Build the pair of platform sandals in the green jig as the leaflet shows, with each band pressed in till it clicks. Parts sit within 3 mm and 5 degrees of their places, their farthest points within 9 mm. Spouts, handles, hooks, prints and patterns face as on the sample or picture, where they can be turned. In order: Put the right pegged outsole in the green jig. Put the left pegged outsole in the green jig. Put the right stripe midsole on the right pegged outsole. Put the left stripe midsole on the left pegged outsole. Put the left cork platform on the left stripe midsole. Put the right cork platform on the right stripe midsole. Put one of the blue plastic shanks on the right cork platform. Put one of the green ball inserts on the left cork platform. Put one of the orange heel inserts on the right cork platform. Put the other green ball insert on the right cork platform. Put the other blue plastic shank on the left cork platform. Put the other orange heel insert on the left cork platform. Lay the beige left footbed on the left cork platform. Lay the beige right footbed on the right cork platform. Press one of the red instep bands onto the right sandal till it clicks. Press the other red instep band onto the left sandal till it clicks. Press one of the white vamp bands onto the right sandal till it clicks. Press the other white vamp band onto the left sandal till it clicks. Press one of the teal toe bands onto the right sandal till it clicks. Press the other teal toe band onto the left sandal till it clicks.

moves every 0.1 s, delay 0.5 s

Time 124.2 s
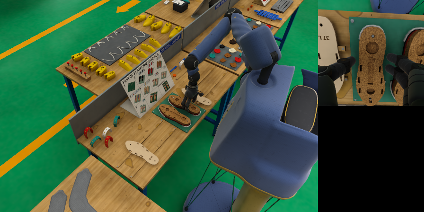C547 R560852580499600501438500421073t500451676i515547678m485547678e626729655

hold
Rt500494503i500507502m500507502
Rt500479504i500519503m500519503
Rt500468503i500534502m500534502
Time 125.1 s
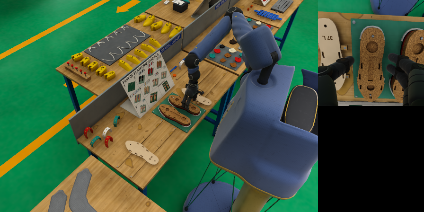C547 R560849580499600501438500421088t500444679i515554680m485554680e627727655

hold
R500498498t500506501i500496500m500496500
R500493499t500513500i500488500m500488500
R500488501t500512500i500488500
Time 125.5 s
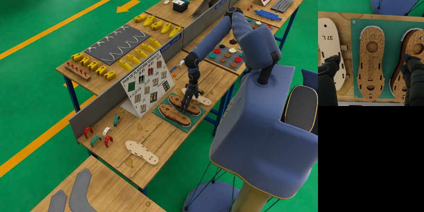C547 R560849580499600501438500421152t500412678i515587679m485587679e627727655

R500487509500504500500t500510499i500489499m500489499e517490502
R500488519500508500500t500507500i500489500m500489500
R499493533500512500500t500506500i500489500m500489500
R498498544500515500500t500506500i500488500m500488500
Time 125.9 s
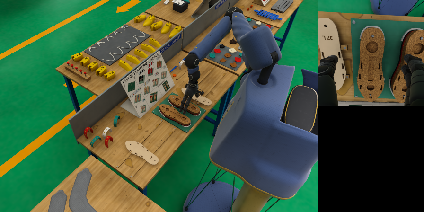C547 R560849580499600501438500421152t500409677i515589678m485589678e627727655

R498500549500516500500t500506500i500489500m500489500
R498500550500517500500t500507500i500489500m500488500
R497500551501518500500t500508500i500488500m500488500e528498498
R497500551501517500500t500509500i500488500m500488500e523498497
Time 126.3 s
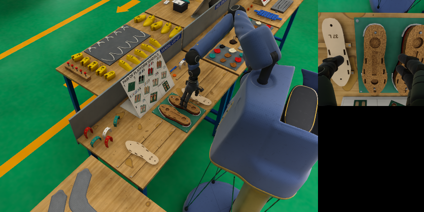C547 R560844585499600501434500425128t500423677i515573678m485574678e632724655

R497500551501517500500t500509500i500488497m500488497e520499498
R498500551501518500500t500509500i500488491m500488491e516499498
R498500551501518500500t500509500i500487485m500488486
R498500551501517500500t500509499i500488485m500488485
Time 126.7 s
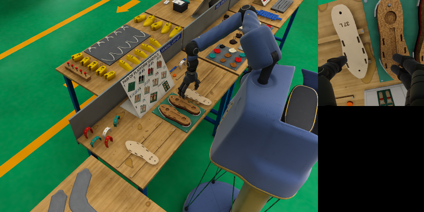C547 R559844606500600500418500443106t500431677i515560678m485560678e648724655

R498499551501517500500t500511495i500490490m500489490
R497499551501517500500t500512490i500490496m500490496
R498500550501517500500t500512485i500490499m500490499
R498500551501517500500t500512487i500495500m500495500e495499501
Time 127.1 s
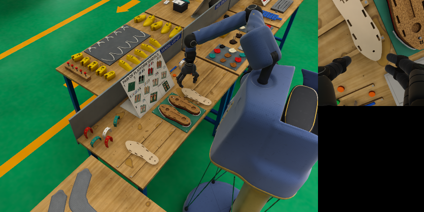C547 R558845629500600500405500468080t500442677i515544675m485544675e656723654

R498500551501518500500t500510491i500495500m500495500e491498501
R497499551501518500500t500508496i500496500m500496500e488501502
R498500551501517500500t500506499e485501503
R498499551501517500500t500505500
